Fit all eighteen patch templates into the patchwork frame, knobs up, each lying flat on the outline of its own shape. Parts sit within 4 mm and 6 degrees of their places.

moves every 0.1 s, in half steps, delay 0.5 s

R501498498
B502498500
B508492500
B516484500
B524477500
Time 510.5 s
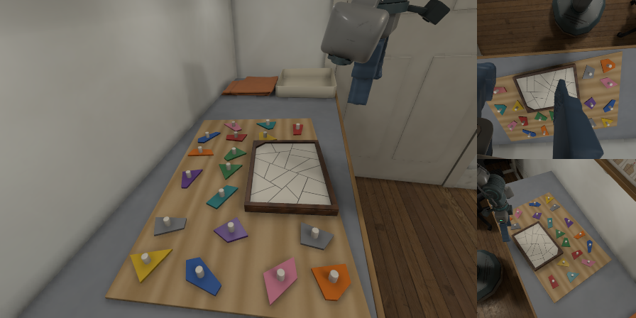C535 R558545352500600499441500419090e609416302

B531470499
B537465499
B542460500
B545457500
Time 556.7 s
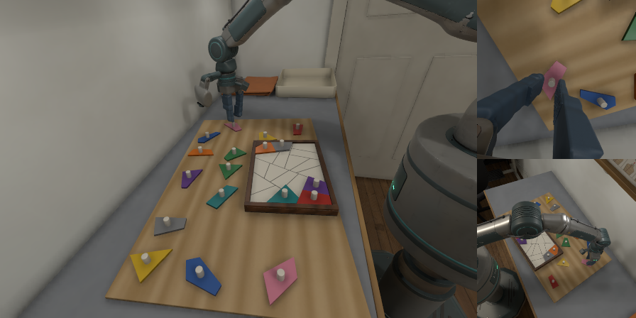C535 R489596447501600499428500431023e557484398

R503532499
R504534500
R505520503502500501485
R504508500
hold
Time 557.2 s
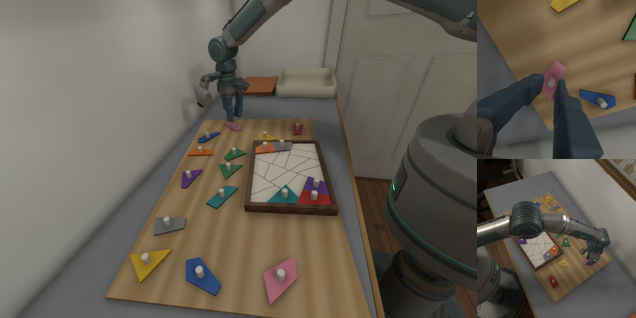C535 R489598446501600500428500431023e557485398

hold
hold
hold
hold
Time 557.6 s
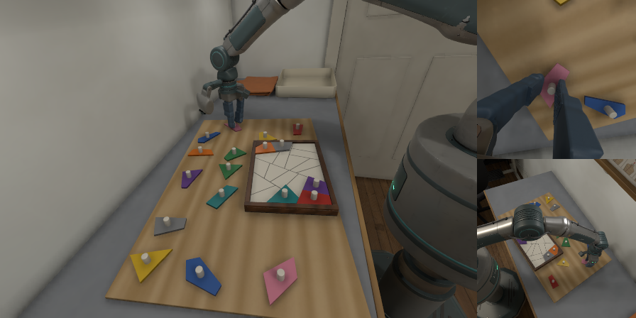C535 R489603447501600500428501431023e556488399

R503498499
R503494499
R503480499
R504462498
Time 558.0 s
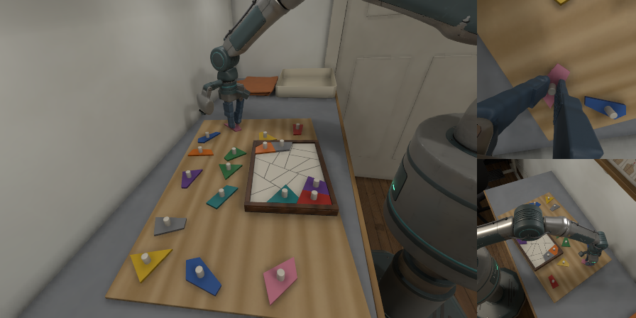C535 R489603447501600500428501431012e556487399

R507446488500494500500
R513440478498486499500
R526454455498472499500
R538474432498458499500
R547486409498444499500
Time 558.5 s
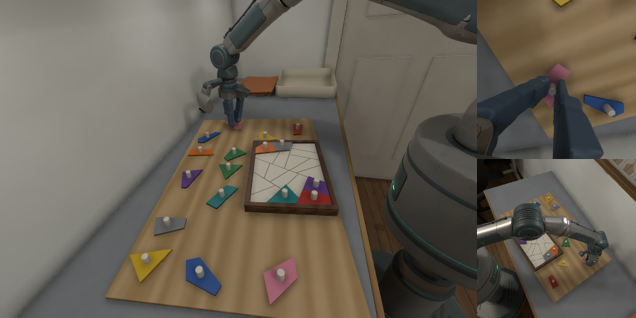C535 R489599447500600500428501431012e557485399

R554492397499436497500
R558498395499434497500
R556498394498432499500
R557498392497432498500
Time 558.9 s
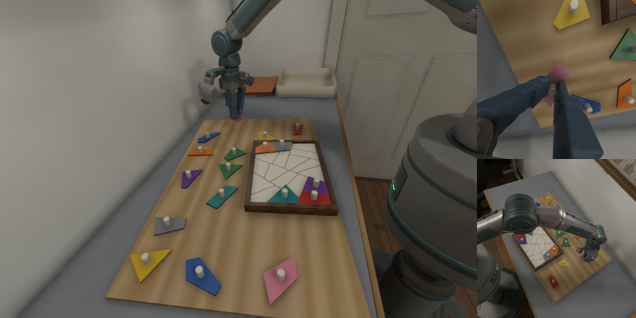C535 R495590438500600500444500417012e561472393

R557498392497432498500
R556498394497432498500
R556498394497432498500
R556498394497432498500
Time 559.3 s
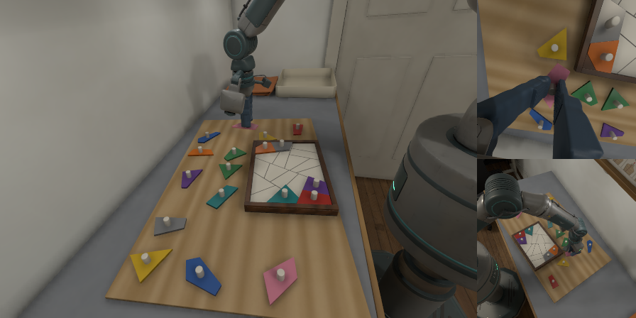C535 R508589413501600500497500400012e567458381

R556498394497434498500
R556498394497434498500
R555498395496434500500
R549498406496440500500
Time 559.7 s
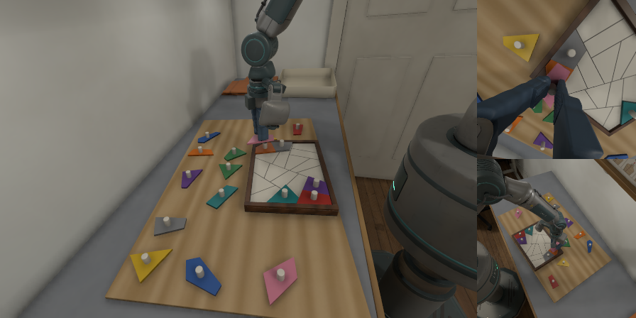C535 R518589392501600500542499409012e572448370

R540498424497452498500
R525502450498468499500
R515510471498482499500
R506522490
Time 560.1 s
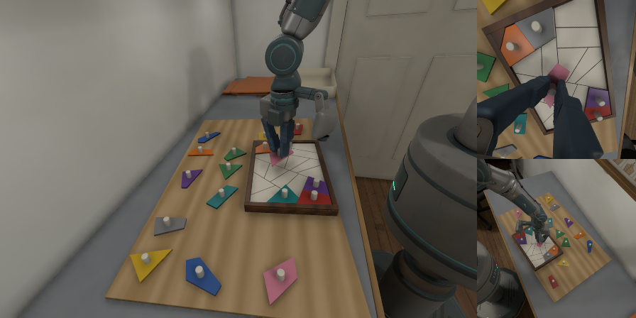C535 R530589369502600499581498441012e576442358

R504532498
R502522501499500502500
hold
R503496499
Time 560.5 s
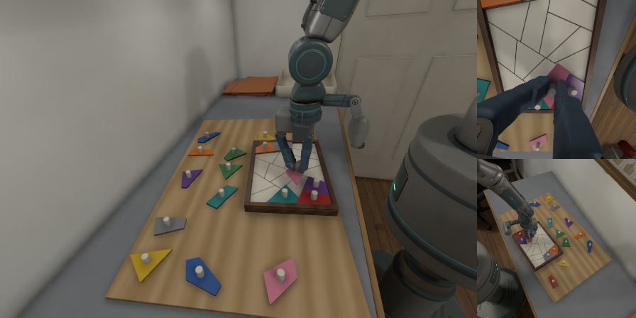C535 R537590357503600499594497465012e578440352

hold
R502500501
R502506501
R501512498
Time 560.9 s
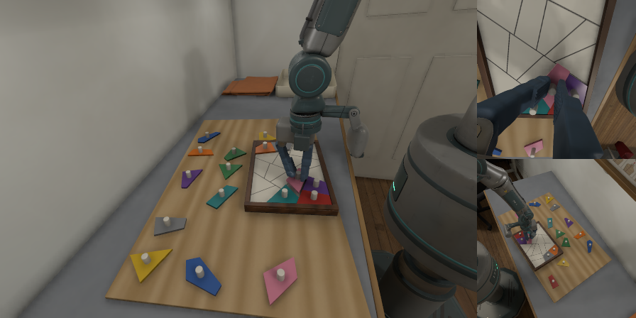C535 R537595357503600498594497466012e574443353

R501510494500500500500
R502504492
R501502494
R502502497
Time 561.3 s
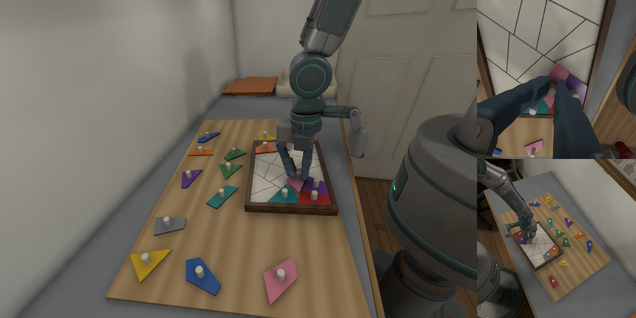C535 R537596357503600498594497465012e573443353

hold
hold
R503500499500500500510
R503500499500500500506
